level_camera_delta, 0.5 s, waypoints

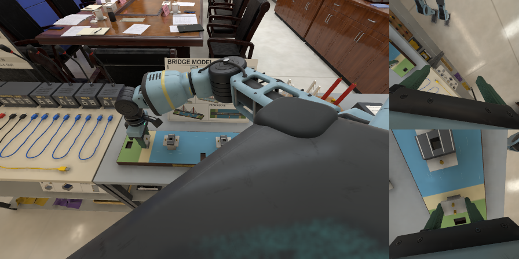R -208 522 365, -1 100 -1, -4 -1 -100, 49. L -419 209 -32, 0 100 0, -79 0 -62, 110. Base. Head -38 51. Camera 1391, 0 78 63, 100 0 0

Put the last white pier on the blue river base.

R500502500500500500515 L500500500500500500500 B500500500
